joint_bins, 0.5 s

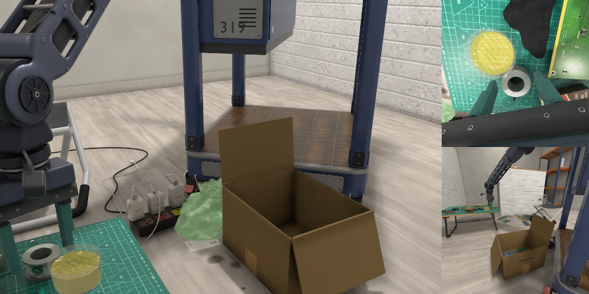R joints 10 114 20 16 -20 51 -68, 1032 -187 293, 2 4 -100, 88 -47 0, 64. Camera 1431 196 633, -89 -27 -35, -29 96 -1

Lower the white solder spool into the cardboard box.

128 127 128 129 128 128 128 47
